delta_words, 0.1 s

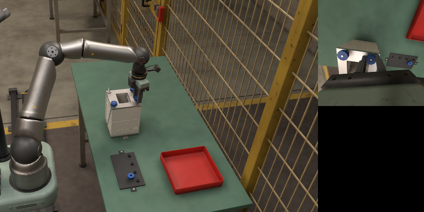R 4 1077 1441, 0 100 0, 51 0 -86, 27. Base. Camera 1281, 6 61 79, 100 -10 0

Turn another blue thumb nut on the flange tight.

R down 1 cw 1 close 27 B500500500
